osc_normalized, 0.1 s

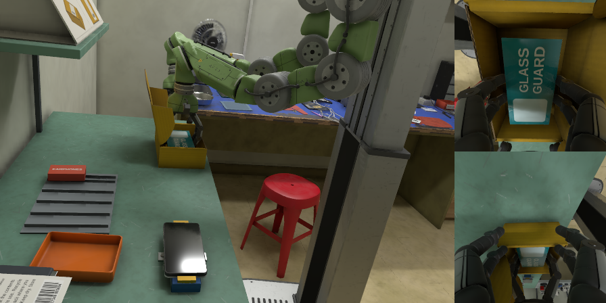R 474 -198 911, -8 42 -90, -98 -19 0, 84, tips 19 -50 146, 18 50 147, -18 51 146, -18 -50 147. L 445 -73 891, 0 0 -100, 98 19 0, 76, tips 19 47 146, 18 -46 146, -18 -46 146, -18 47 147. Base. Camera 374 1075 1336, -7 -92 -38, -99 2 13

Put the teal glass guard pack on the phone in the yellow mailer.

[0.000, 0.000, 0.000, 0.000, 0.000, 0.000, -0.34, 0.000, 0.000, 0.000, 0.000, 0.000, 0.000, 0.000, 0.000, 0.000, 0.000, 0.000, 0.000, -0.002, 0.001, -0.037, 0.000, 0.000, 0.000, 0.03, 0.000, 0.000, 0.000, 0.000, 0.000, 0.000, 0.000, 0.000, 0.000, 0.000, 0.000, 0.000, 0.000, 0.000, 0.000]
